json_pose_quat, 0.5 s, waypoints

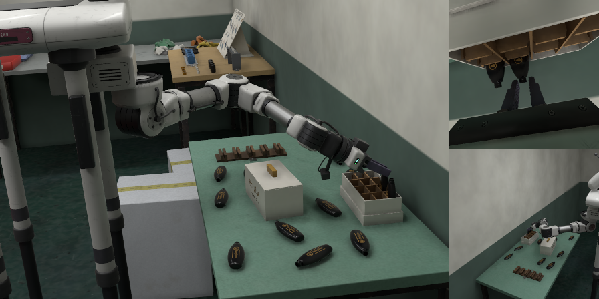R 867 -87 120, 86 -2 -51, 2 100 -1, 20. Base. Camera 305 -1492 708, 9 94 -33, 99 -12 -6
{"arm": {"position": [0.867, -0.087, 0.120], "rotation": [0.496, 0.006, 0.868, -0.007], "gripper": 0.020}, "base": [0.000, 0.000, 0.000]}

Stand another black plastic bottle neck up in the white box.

{"arm": {"position": [0.862, -0.085, 0.141], "gripper": 0.030}}
